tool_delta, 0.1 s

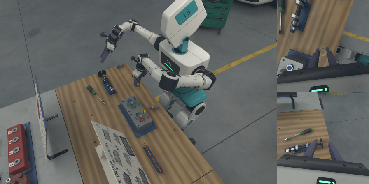R -321 834 1131, -56 82 -9, -16 0 99, 50. L -56 941 961, -21 97 15, 58 0 82, 30. Base. Camera 1025, -4 73 68, 100 5 0

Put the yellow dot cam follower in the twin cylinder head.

R500500500 L483466464498500509470 B500500500
